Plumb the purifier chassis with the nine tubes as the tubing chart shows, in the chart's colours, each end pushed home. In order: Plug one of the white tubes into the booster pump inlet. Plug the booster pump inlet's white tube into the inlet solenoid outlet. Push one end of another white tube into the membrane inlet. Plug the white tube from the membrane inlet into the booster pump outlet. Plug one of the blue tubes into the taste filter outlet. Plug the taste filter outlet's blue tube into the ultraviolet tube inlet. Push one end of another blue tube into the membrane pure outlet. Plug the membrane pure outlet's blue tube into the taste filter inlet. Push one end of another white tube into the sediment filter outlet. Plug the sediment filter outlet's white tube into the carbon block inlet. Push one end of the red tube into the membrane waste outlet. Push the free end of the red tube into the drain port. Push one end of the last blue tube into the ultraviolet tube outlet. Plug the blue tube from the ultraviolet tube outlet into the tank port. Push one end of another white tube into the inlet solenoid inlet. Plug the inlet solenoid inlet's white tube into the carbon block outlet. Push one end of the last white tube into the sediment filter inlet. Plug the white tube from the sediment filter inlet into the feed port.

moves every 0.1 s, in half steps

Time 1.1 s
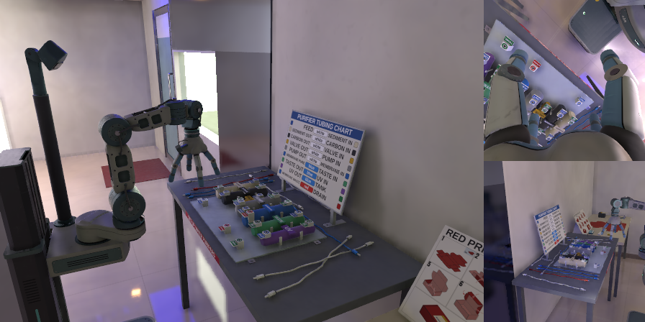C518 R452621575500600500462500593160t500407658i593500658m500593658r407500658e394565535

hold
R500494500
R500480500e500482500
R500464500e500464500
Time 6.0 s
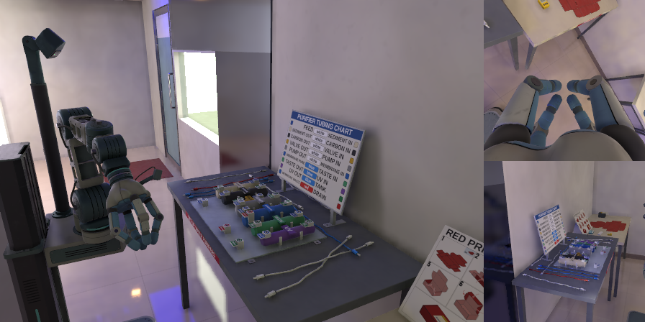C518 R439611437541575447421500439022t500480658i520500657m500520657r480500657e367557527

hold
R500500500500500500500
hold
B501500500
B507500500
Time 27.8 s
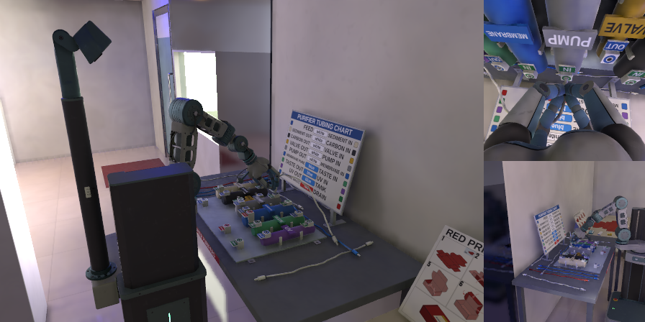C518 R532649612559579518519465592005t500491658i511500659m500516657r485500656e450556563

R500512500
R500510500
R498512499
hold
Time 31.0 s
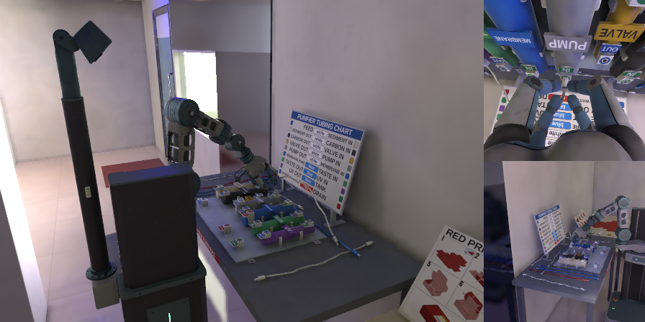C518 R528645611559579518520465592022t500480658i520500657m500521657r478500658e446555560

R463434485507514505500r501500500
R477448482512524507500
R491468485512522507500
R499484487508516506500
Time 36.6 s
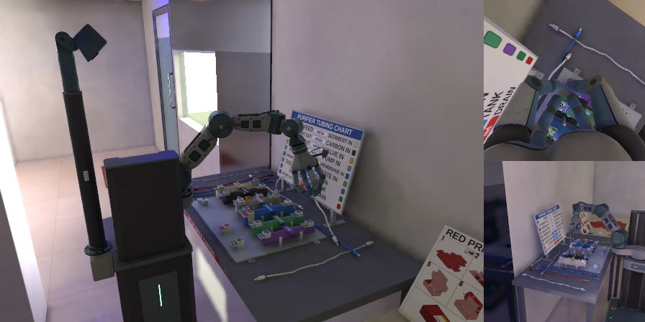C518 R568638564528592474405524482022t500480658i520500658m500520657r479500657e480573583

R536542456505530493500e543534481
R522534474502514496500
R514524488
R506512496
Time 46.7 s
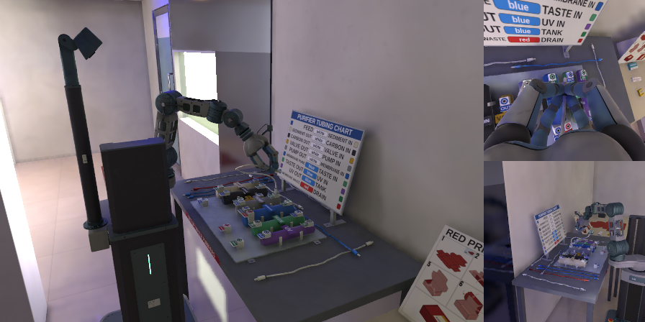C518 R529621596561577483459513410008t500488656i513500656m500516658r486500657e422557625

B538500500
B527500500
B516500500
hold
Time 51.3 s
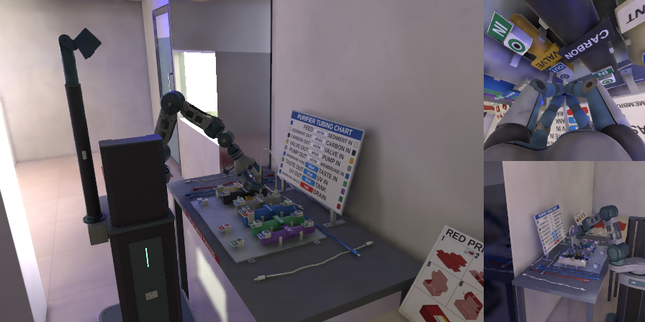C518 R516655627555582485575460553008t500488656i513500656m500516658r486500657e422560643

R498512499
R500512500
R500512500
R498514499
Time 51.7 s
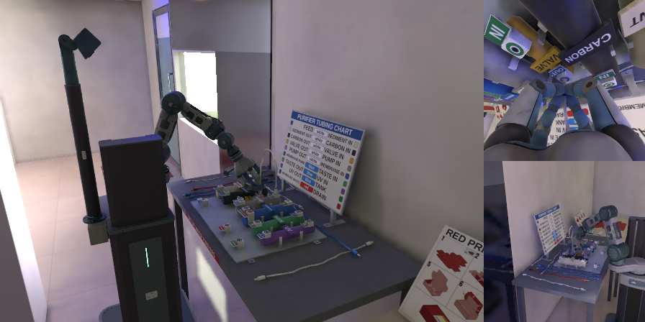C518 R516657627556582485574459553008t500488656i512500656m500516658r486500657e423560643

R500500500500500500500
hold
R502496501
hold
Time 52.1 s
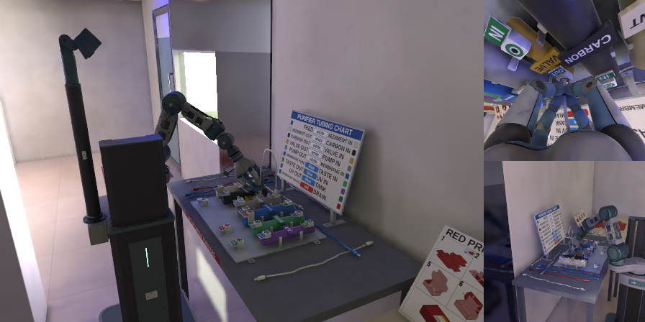C518 R516657627555582485574459553008t500488656i512500656m500515658r486500657e423560643

hold
hold
hold
R498502499
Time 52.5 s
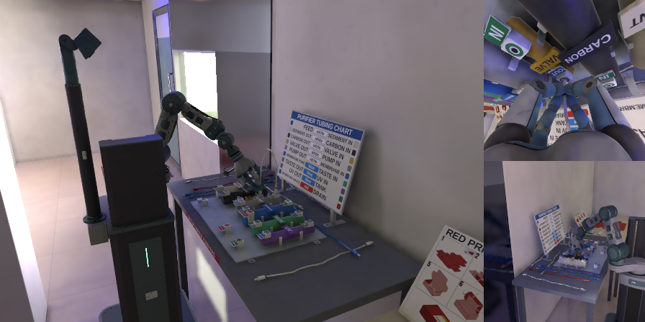C518 R516657627555582485574459553008t500488656i512500656m500515657r486500657e423560643

R498508499
R498514499
R500520500
R499522502
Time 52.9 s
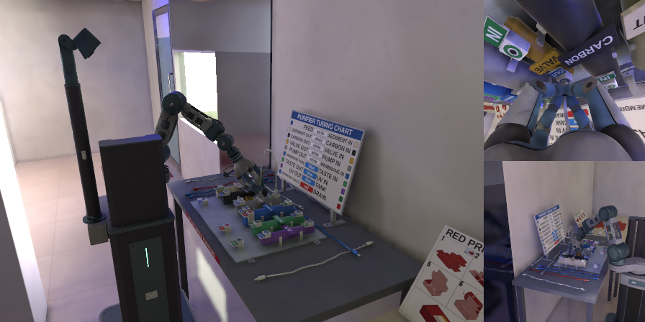C518 R517658627557581484574458553008t500489656i512500656m500516658r485500657e424560643

R497526501
hold
hold
hold
hold
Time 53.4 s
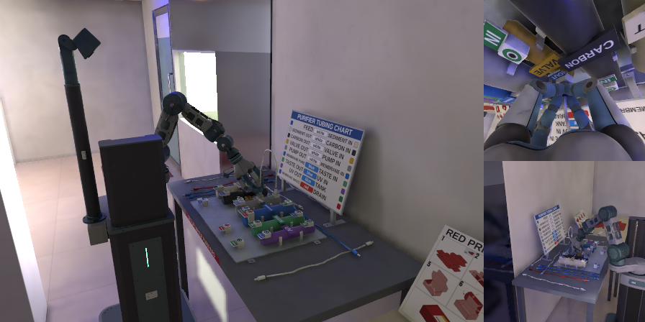C518 R516659627557581484574458553008t500489656i512500656m500516657r485500657e424561643

R502498501i496500498
R500496500t500499500i500500499m500496498r503500498
Rt500494501i505500501m500502500r497500500
R498494499t500491501i508500501m500505500r494500500
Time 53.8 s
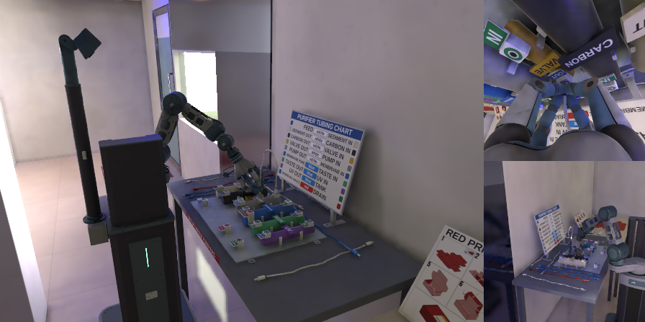C518 R516659627556582485574459553012t500485657i515500656m500517658r484500657e424560643

R494488500t500492501i508500502m500505500r494500500
R486478503i505500501
R472454510r498500500
R460428512502504501500
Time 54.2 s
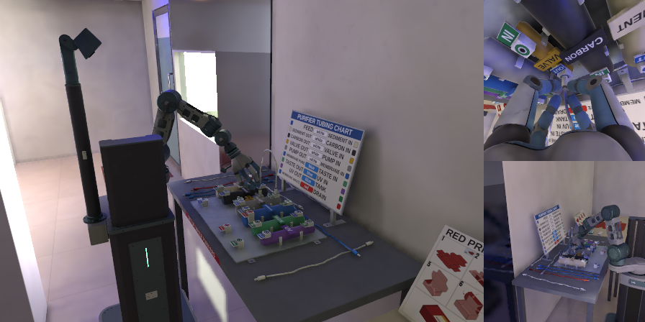C518 R512651629556582485574459553023t500479657i521500657m500521658r479500657e418558644

R456410512509510499500
R461402510517518496500
R478398506523524497500
R490394502528528496500
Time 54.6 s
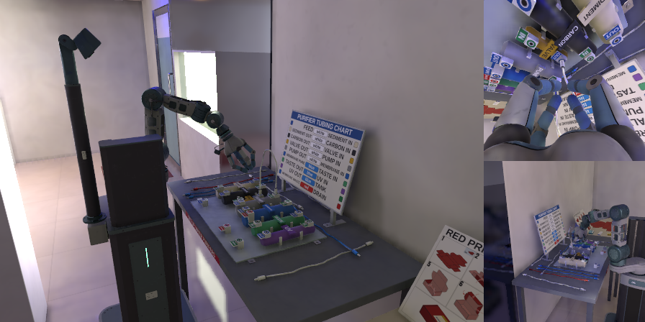C518 R505630630556582488580451536023t500479657i521500657m500521658r479500657e401555645

R503396499530532495500
R509398495532534496500m500499500
R516402492534534497500
R523410488534534497500
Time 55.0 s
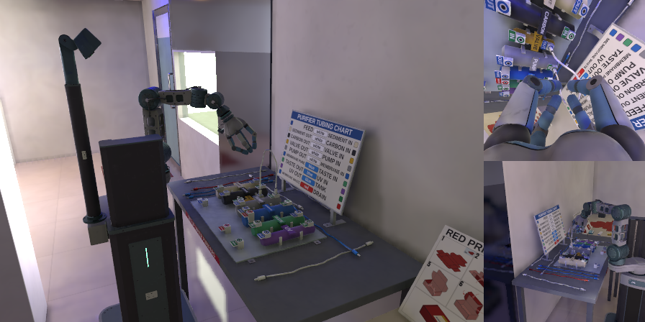C518 R507608629556582493583444502022t500479657i521500657m500520658r479500657e399555644

R528426486529532497500
R527444487524526499500
R522464490518516499500
R514478493512510498500
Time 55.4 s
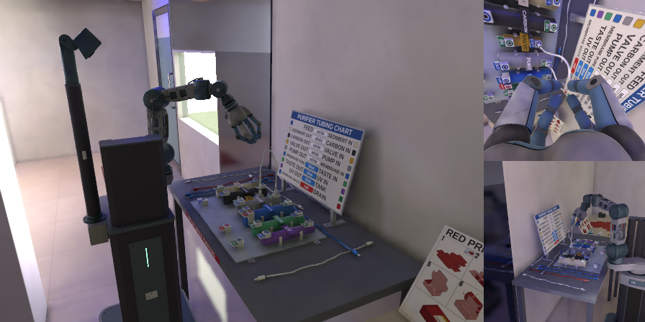C518 R512598627556583497581445479022t500479657i521500657m500520657r479500657e405555641

R506490496
hold
hold
hold
R500500500
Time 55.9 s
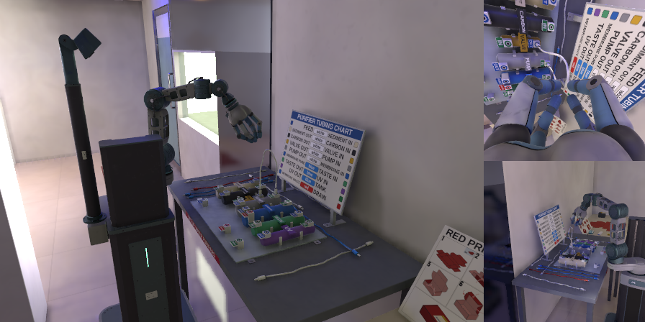C518 R513597627556583497580445478022t500479657i521500657m500520657r479500657e406555640

B494500500
B485500500
B474500500
B464500499
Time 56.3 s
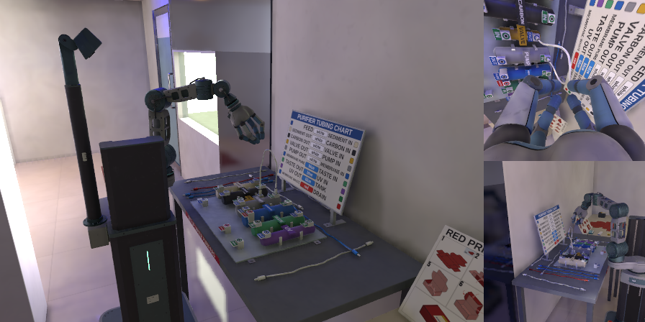C518 R516597619556583497580444478022t500479657i521500657m500520657r479500657e409555634

B455500499
B448500499
B442500499
B438500499
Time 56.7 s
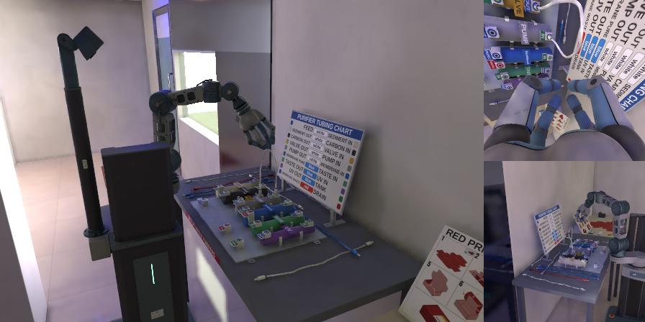C518 R526597597556583497580445478022t500479657i521500657m500520657r479500657e418555614

B435500499
B434500499
B436500499
B440500499
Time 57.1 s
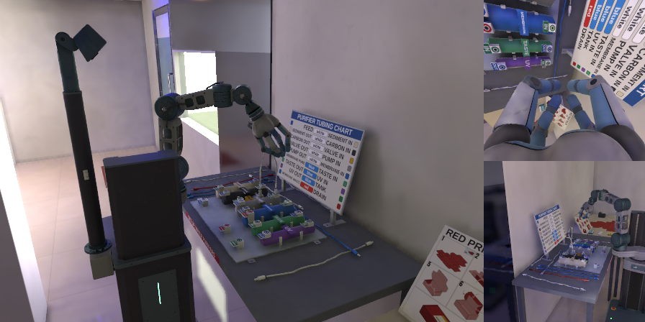C518 R539597570556583497580445478022t500479657i521500657m500520657r479500657e430555587

B444500499
B451500500
B459500500
B468500500
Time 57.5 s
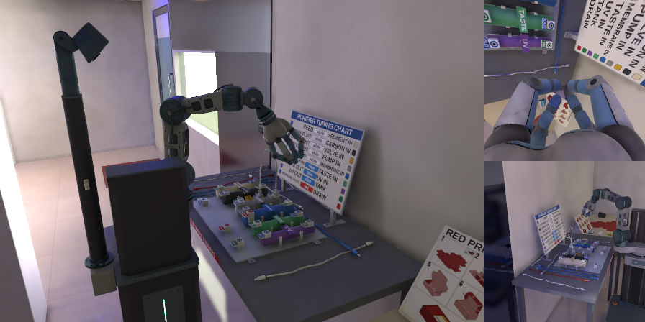C518 R547597551556583497580445477022t500479657i521500657m500520657r479500657e440555567

B478500500
B489500500
hold
hold
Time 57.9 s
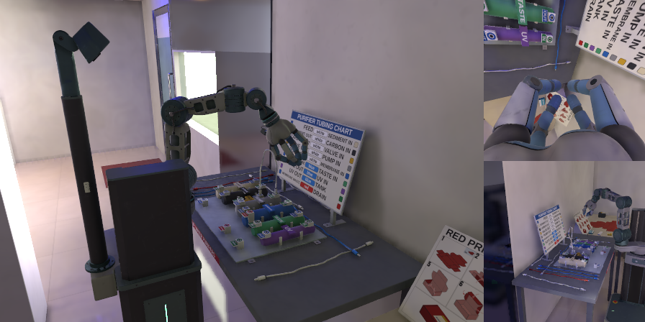C518 R549597548556583497580445477022t500479657i521500657m500520657r479500657e442555562

hold
hold
hold
R500498500
R509492495505504498500
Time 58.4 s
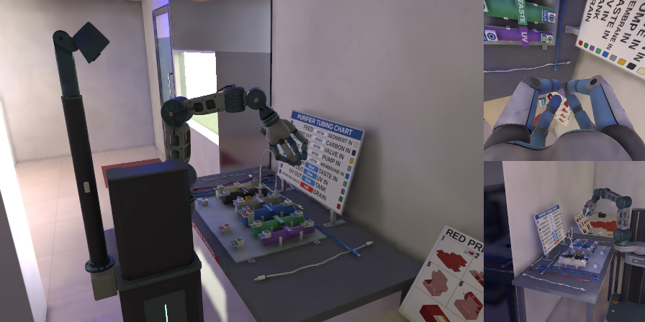C518 R549597548556583497580445477022t500479657i521500657m500520657r479500657e442555562

R519484491510512496500
R538474481521522496500
R559468472531530498500
R576476462539538501500
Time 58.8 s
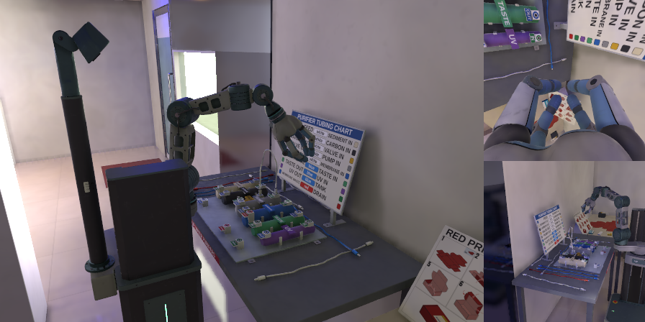C518 R557592544558582500574448458022t500479657i521500657m500520657r479500657e451555557

R585490457540542502500
R584510459543542500500
R583526461545542501500
R576544462544542503500
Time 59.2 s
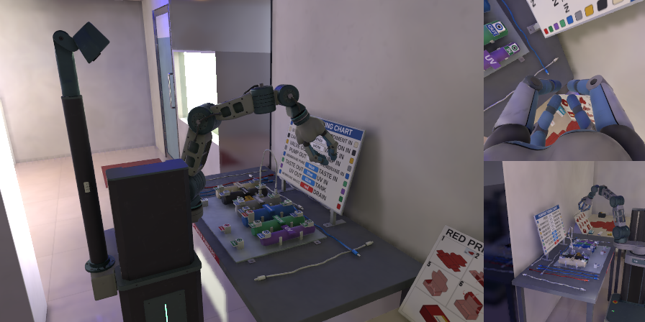C518 R574593536557582507555468423022t500479657i521500657m500520657r479500657e471559542

R568562467544542503500
R556576475542542504500
R545586480542542504500
R537596483539540505500
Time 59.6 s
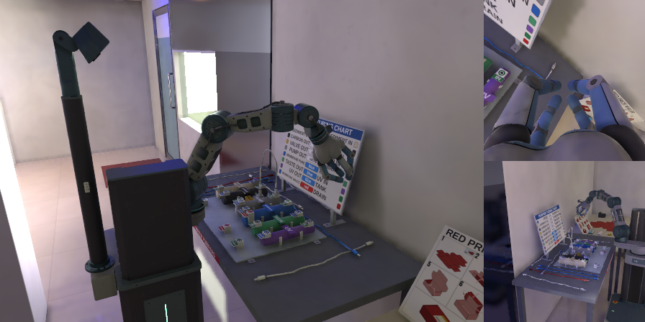C518 R587608530557581514528496404022t500479657i521500657m500520657r479500657e482564534

R528600485538538507500
R524604490536536508500
R520606493534536507500
R519610497532532507500
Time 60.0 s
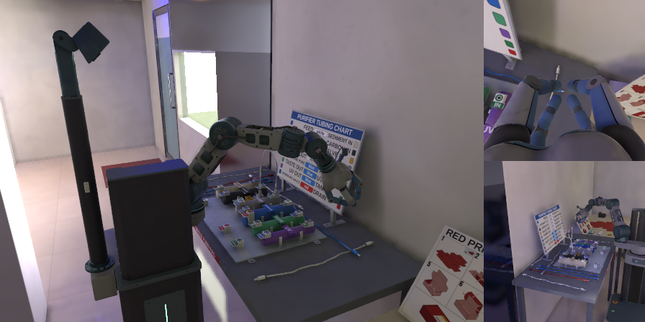C518 R593630528556580520501524403022t500479657i521500657m500520657r479500657e488569531

R516612498529530508500
R517612501525526508500
R519606506521522507500
R518592508514514503500
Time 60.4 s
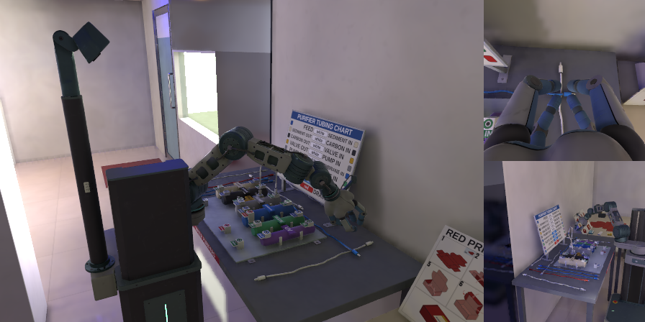C518 R597654528556579524481541411022t500479657i521500657m500520657r479500657e496577528

R517574507506506500500
R513550505
R509530504
R504514502
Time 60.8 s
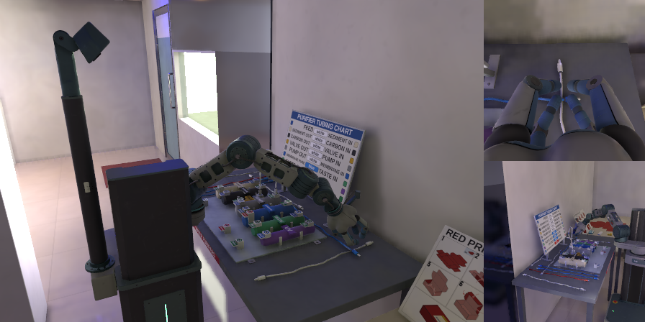C518 R600665530556579525478543413022t500479657i521500657m500520657r479500657e501583527

hold
hold
hold
R505500504
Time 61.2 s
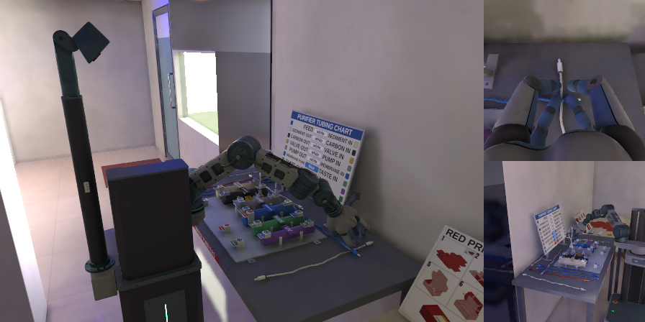C518 R600666530556579525478543413022t500479657i521500657m500520657r479500657e501584527

R511502509
R522506515500496500500
R531510519500492500500
R538514522502490501500
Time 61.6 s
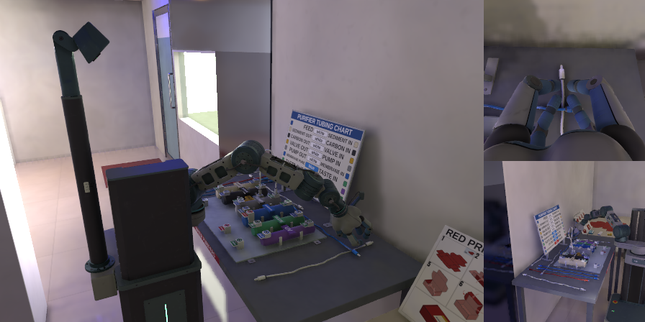C518 R605668533555579527482543412022t500479657i521500657m500520657r479500657e505587527

R542516524502488501500
R536522523500492500500
R528524520
R518524514501498498500
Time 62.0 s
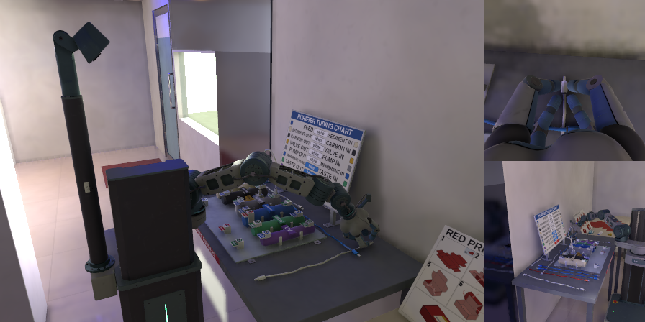C518 R613672538553579530486543411022t500479657i521500657m500520657r479500657e511597525

R511524505
R504518500
R501510503
hold
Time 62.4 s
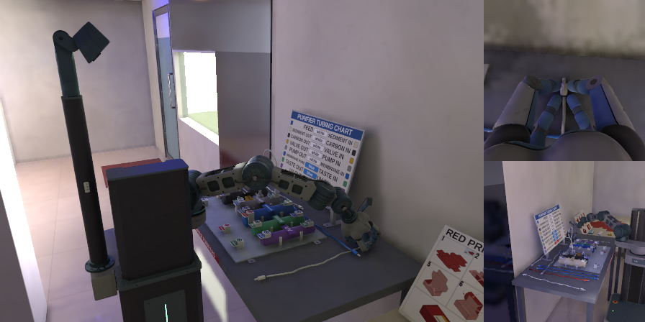C518 R614675538554579531486544411022t500479657i521500657m500520657r480500657e513601525

R500504500m500501500
Rr500500501
hold
Rt500505500i495500500m500497501r503500501
Rr504500501
R499506502t500505500i495500500m500496500r504500500
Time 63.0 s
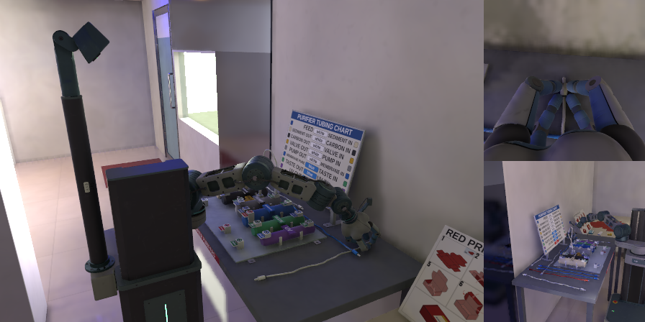C518 R614676538553579531486544411016t500482658i518500657m500517657r483500657e513601525

R499506502t500505500i495500500m500495500r505500500
R500506500t500505500i495500500m500501500r499500500
R500508500t500505500i495500500m500501500r499500500
Rt500505500i495500500
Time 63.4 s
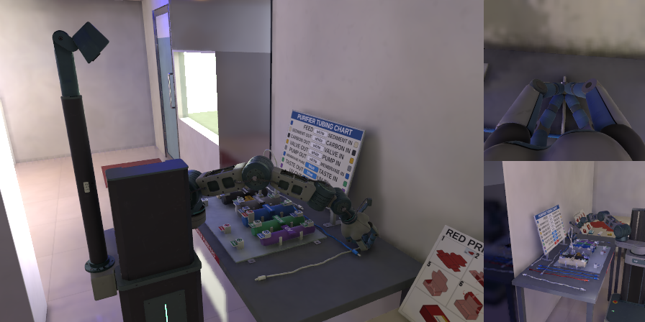C518 R614676538554579531486544411008t500488658i513500658m500515657r485500657e513601525

Rt500505500i495500500
Rt500506500i494500500
Rt500502499i493500499
Rt500504498i496500498
Rt500509495i488500493m500493497r507500497
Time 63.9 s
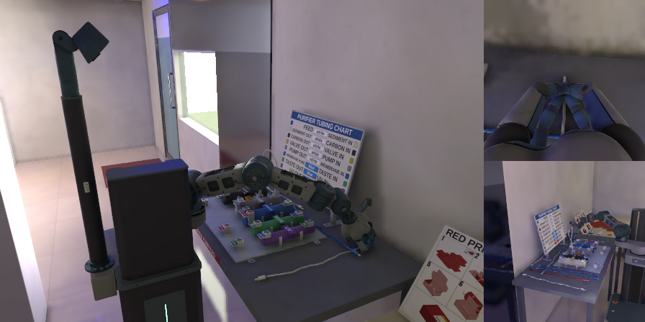C518 R614676538554578531486544411006t500490659i511500659m500515657r485500657e513601525

hold
R501506498
R505498489
R509486473
R519474443499500497500
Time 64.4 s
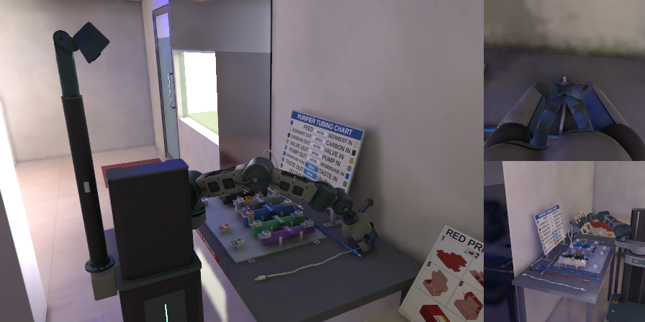C518 R615675536553579531486544411005t500491658i510500659m500514656r486500657e513602523

R524462417495500496500
R517450401490500494500
R504438402484500491500
R483416420477498488500
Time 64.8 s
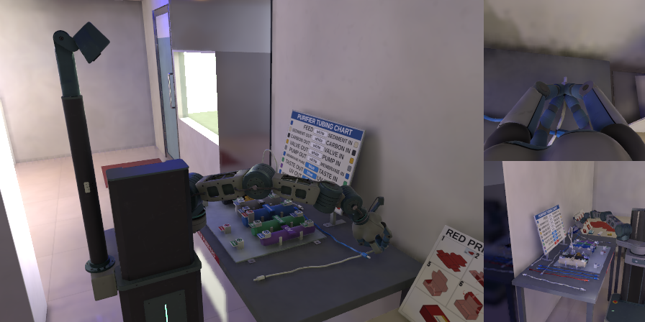C518 R618665516557578525488538408005t500491658i510500659m500514657r486500657e513603513

R464402440472498490500
R452392459470498494500
R449392466469498496500
R449392472467496497500
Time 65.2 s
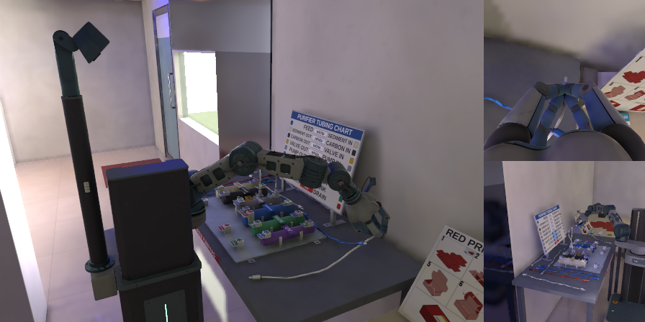C518 R609643505562578509492518402005t500491658i510500659m500514656r486500657e502584519

R446390478465496501500
R447388482462492502500
R447390482461488501500
R447390482461484501500
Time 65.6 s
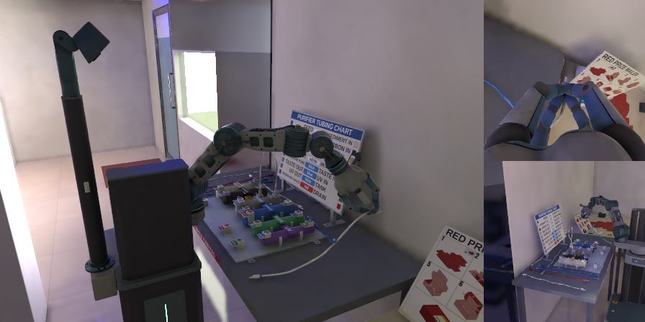C518 R598619500563577492498492400005t500491658i510500659m500514656r486500657e490571529

R448392485460480503500
R450392486460476503500
R449394488460470503500
R449394488458464502500
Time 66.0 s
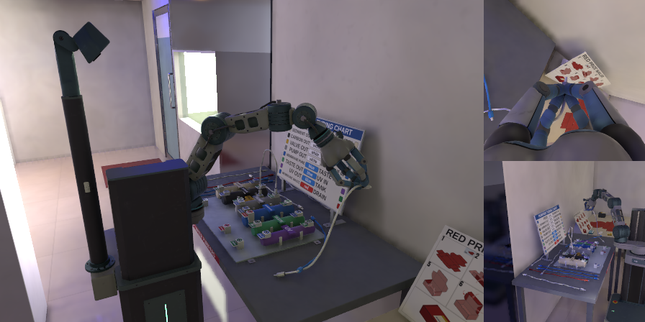C518 R587596496565574482516463408004t500491658i510500659m500514656r486500657e480564534

R451396486461462501500
R456396491461458501500
R466402499463454500500
R494428519463452500500
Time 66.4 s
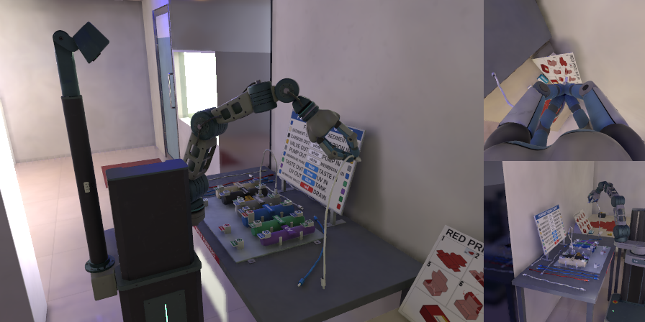C518 R578574495571568482541439432004t500491658i510500659m500514656r486500657e473560532

R526464537463450500500
R548518546466448499500
R548564541468446500500
R527590535468446498500
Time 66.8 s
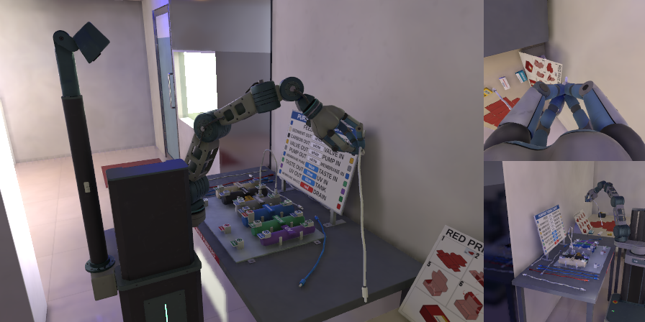C518 R586576503576565492560426469004t500491658i510500659m500514656r486500657e476562530

R505598535469446496500
R482596543471446497500
R468590552470446499500
R457578562472448499500
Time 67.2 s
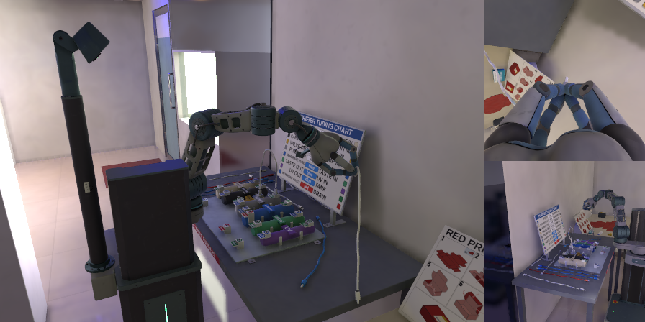C518 R584596512577563509562423512004t500491658i510500659m500514656r486500657e471561535

R451566573472448499500
R447560580474450500500
R448554584474452500500
R446550588476454501500
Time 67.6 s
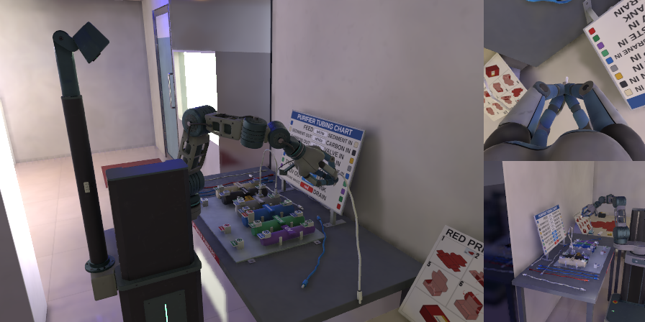C518 R573609530572565524550428548004t500491658i510500659m500514656r486500657e464559542

R447548593476458501500
R447546597476462501500
R447542602478466502500
R448540604480472502500
